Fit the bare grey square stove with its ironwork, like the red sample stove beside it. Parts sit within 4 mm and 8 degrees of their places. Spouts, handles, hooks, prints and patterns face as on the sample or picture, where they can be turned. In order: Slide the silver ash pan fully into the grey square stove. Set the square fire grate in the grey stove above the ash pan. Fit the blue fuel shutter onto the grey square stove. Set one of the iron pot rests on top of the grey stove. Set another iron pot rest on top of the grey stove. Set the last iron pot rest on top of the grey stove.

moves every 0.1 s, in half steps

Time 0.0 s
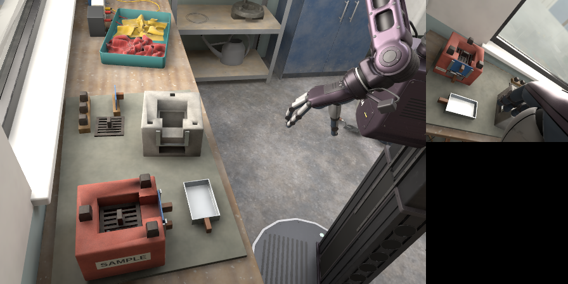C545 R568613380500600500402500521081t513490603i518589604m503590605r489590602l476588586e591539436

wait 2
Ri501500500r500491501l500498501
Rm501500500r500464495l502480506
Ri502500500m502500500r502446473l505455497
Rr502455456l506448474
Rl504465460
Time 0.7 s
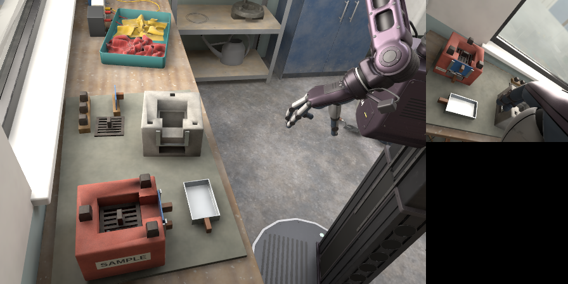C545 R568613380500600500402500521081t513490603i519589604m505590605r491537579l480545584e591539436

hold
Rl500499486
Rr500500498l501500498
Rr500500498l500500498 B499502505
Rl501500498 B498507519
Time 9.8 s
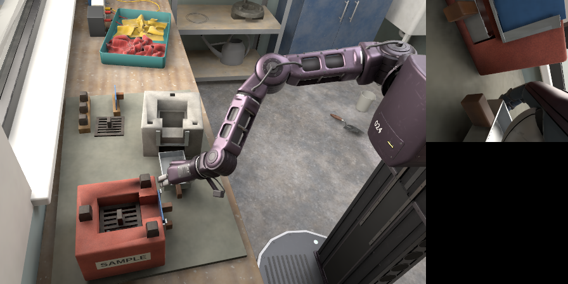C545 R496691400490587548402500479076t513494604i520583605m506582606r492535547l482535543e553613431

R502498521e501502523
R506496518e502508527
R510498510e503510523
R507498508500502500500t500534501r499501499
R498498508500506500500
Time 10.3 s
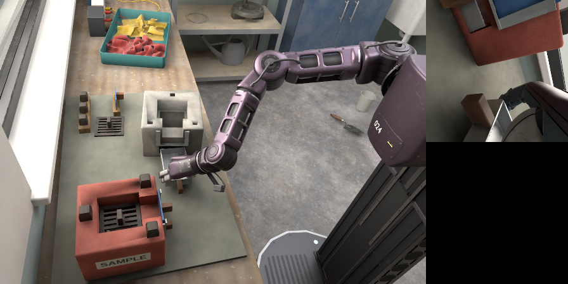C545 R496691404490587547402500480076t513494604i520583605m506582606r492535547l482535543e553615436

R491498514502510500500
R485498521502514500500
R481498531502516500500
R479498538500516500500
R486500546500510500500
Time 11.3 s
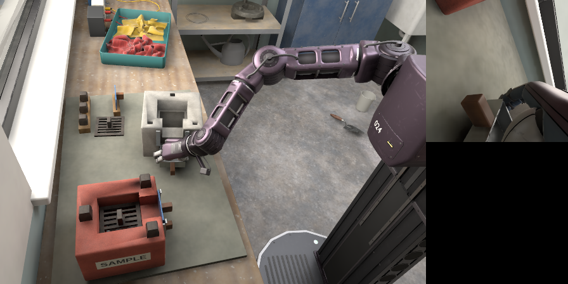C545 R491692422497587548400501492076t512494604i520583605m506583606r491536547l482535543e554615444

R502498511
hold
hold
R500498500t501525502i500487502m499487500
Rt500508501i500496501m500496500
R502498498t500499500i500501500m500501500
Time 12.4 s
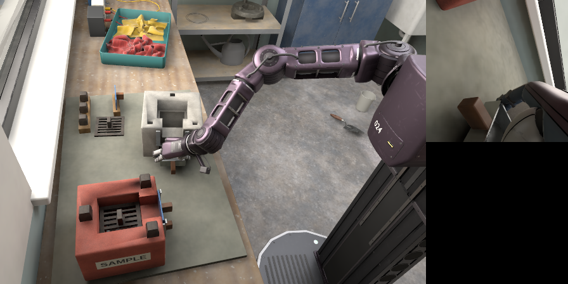C545 R491692422497587549400501492081t512488602i520589604m506589606r491535549l481534544e554615444

R508502446500502502500t501501501r500499503
R505504431499500504500i500501499l501499502
R492504425501500506500r500500502l501499503
R474500431500500508500r500501503
R453498445500500510500
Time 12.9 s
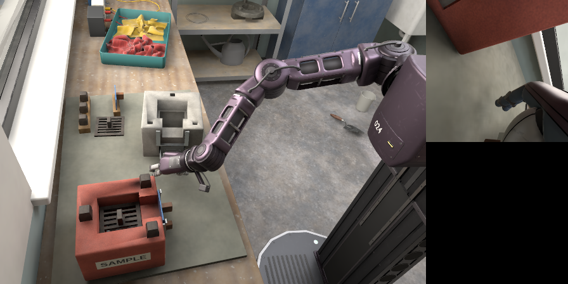C545 R489693407494587549400497493081t513489603i520586605m505590606r491534553l482532549e554619430

R440498464500500510500r500500502l500500501
R449496483500500510500
R468496497498500508500
R492496510499498506500
R507498522
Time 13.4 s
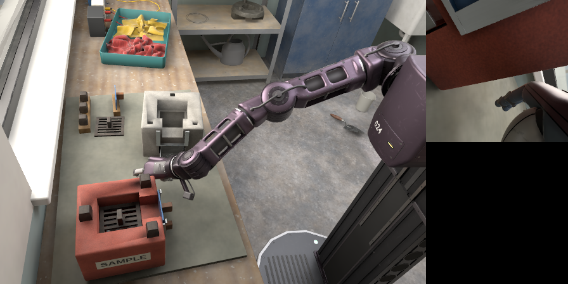C545 R479693403489587548401491493081t513489603i520586605m505590606r491534555l482532550e557625417

R509498535
R505498544
R500494547
R498492549
R498492549e498498547
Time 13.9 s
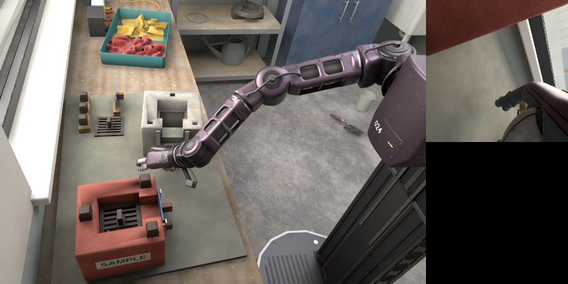C545 R479692413488587548401490493081t513489603i520586605m505590606r491534555l482532550e555621429

R498494547t499503501i500501500m500497500e501502543
R501496535t499504501
R502498521
Rt498503501
R502498502
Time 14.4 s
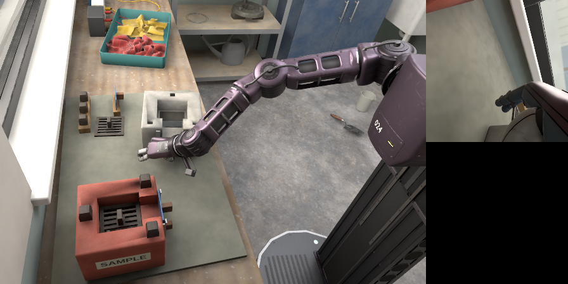C545 R479691421488587548401490493081t513493604i520587605m505587606r491534555l482532550e555621436

hold
Rt499500500
hold
R501492494
R503482484
R503458478t499499500
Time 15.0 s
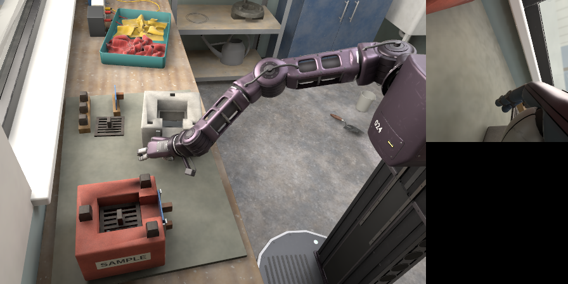C545 R479690420488587548401490493081t512493604i520587605m505587606r491534555l482532550e555620436

R504428480t500499500
R503402486t501499500
R504386493
R503382497
R502386498
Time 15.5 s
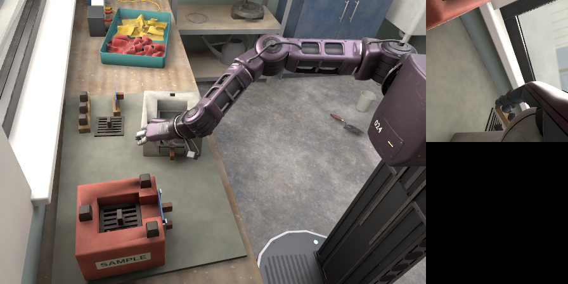C545 R479667417487587548401490492081t513492604i520587605m505587606r491534555l482532550e553604443

R502408498
R500434498
R500462498
hold
R502496498
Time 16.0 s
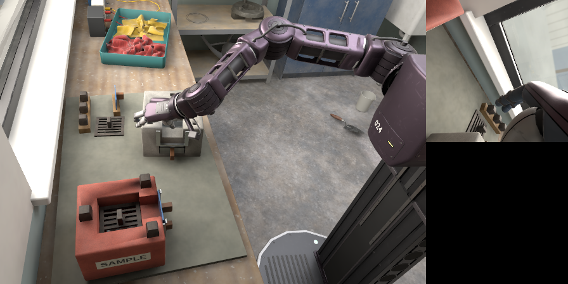C545 R479653417488587548401490493081t513492604i520587605m505587606r491534555l482532550e553596445

R502498498
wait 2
B501495502
B504488506
B507478510
B509470514
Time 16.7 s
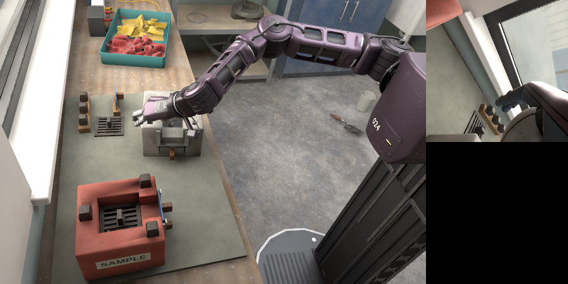C545 R477652418487587548401490491081t513492604i520587605m505587606r491534555l482532550e550596448

B511461518
B514455521
B516449524
B518443527
B519440529
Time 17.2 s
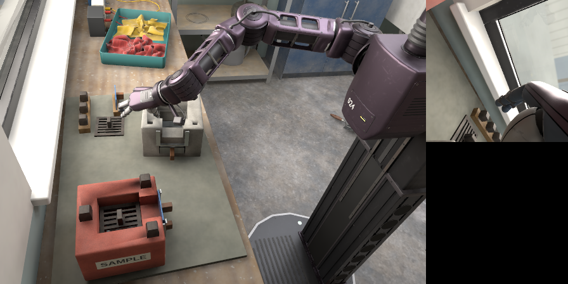C545 R465652428483587546402490483081t513492604i520587605m505587606r491534555l482532550e536596463

B520438530
B521436531
B521435531
B521436530
B519439529
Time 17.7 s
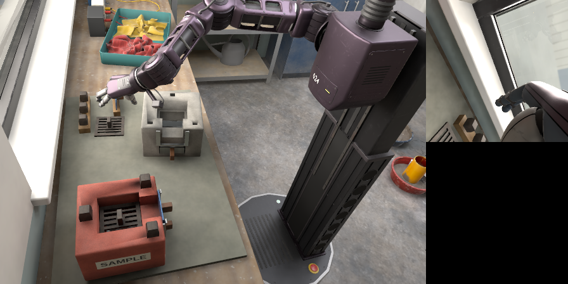C545 R448653439478587544404490473081t513492604i520587605m505587606r491534555l482532550e514596482

B518443527
B516448525
B515454522
B512460519
B509469515
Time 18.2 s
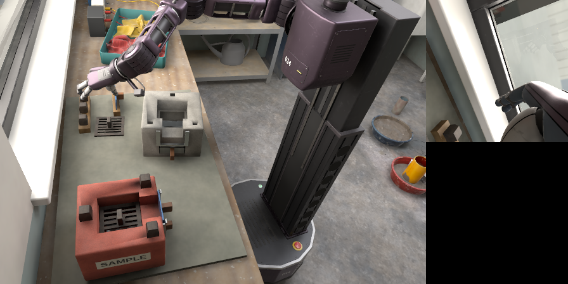C545 R433653447475587542407490464081t513492604i520587605m505587606r491534555l482532550e496596494

B507477511
B505486507
hold
hold
hold
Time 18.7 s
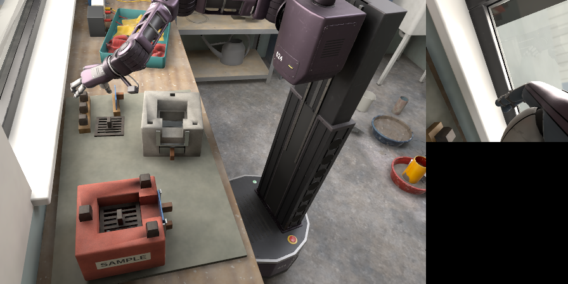C545 R430653448474587542408490462081t513492604i520587605m505587606r491534555l482532550e491596497

hold
hold
hold
hold
hold
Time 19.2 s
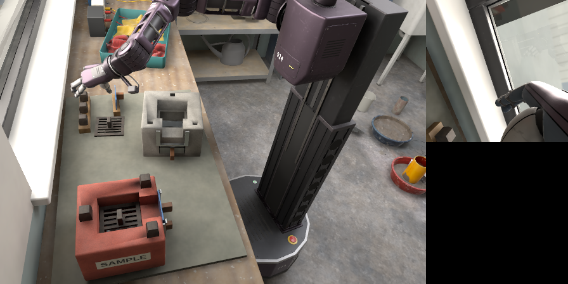C545 R430653448474587542408490462081t513492604i520587605m505587606r491534555l482532550e491596497

R505510503498502498500t500508500i500494500m500494499
R506526511495506495500t500513500i500489500m500489499
R505552524492512490500t500512500i500489500m500489500
R507572532489516485500t500511500i500490500m500488500
R509590541485520482500t500513500i500489500m500488500
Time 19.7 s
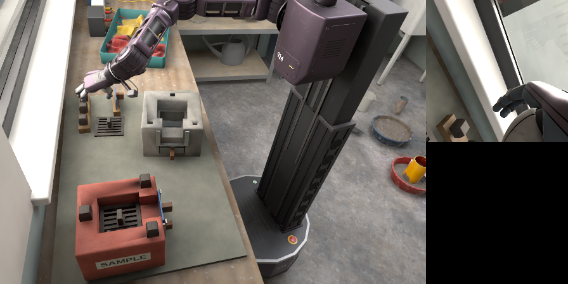C545 R431662452482590539405495469057t513505604i519574606m505575605r491534555l482532550e491601499

R511596543484522480500t500513500i500489500m500488500
R511596543484522480500t500511500i500489500m500488500
R510586537485518482500t500501500i500499500m500499500
R509562526488514487500t501510498i500494499m500495499r500500499l501501499
R506540518493508492500t500503500i500495500m500496500r500499500l501500500
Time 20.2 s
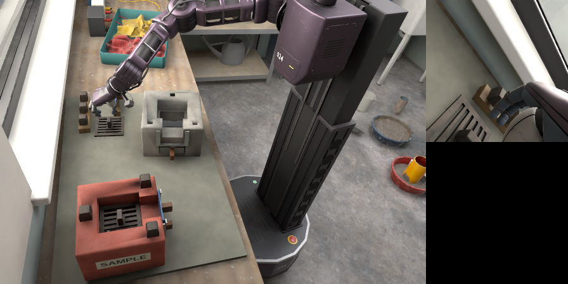C545 R433684461502596528401507485033t513518604i519563606m505563605r491534555l482533550e492612503

R504520509497504497500m500495500
R503508503498502500500t500501500i500499500m500499500r500500501
R502500500t501514496i500493498m500493498r500500499l500500499
Rt499500500i501500500m500499500r500501500l500500501
Rt499497501
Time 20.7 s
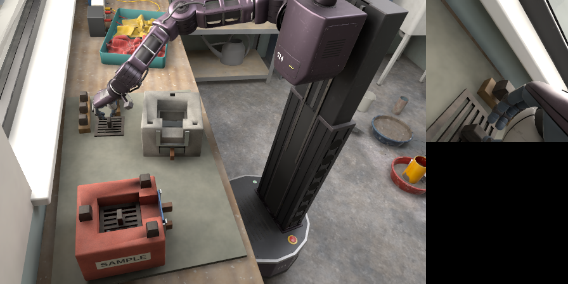C545 R433687462504596526401508487014t513529603i520555604m505555604r491534555l482533549e492614504

Ri500503501r500500501l500500501
hold
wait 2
R502500498
R504506501500500498500
R504516501t500506500i500495500m500495500
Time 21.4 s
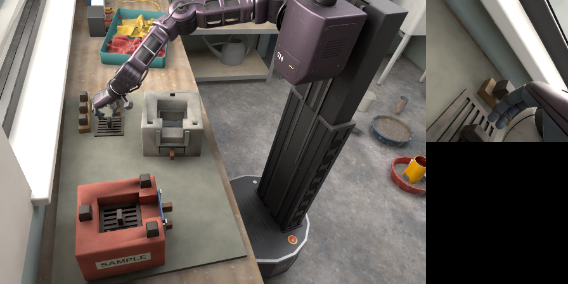C545 R433687462504596527401508487024t512521605i520557605m505557605r491534556l482533550e492614503

R502526500
R502528498t500506500i500494500
R502524498t500506500i500494500m500495500
R504516499t500505500i500494500m500495500
Rt500505500i500496500
